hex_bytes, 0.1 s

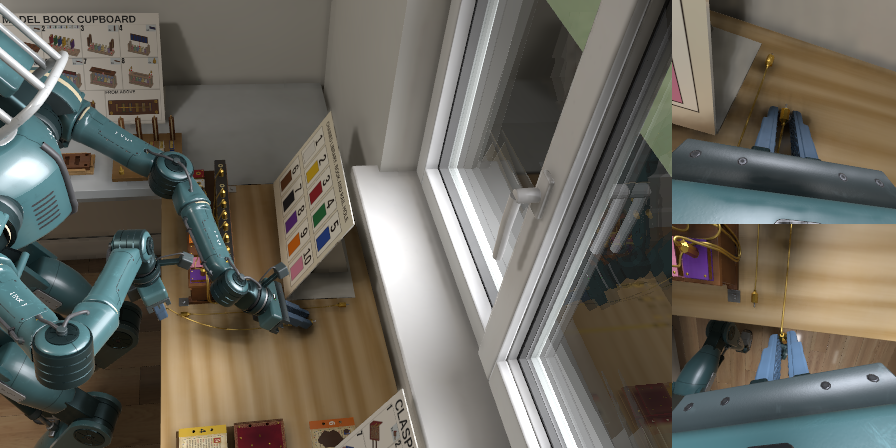R -258 1249 1007, 16 98 8, 48 0 -88, 10. L 40 1332 1072, 76 62 17, 22 -1 -97, 17. Base. Camera 1349, 6 69 72, 100 -8 0

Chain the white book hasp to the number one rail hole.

800800800800800800FFC803803803800800800D83800800800
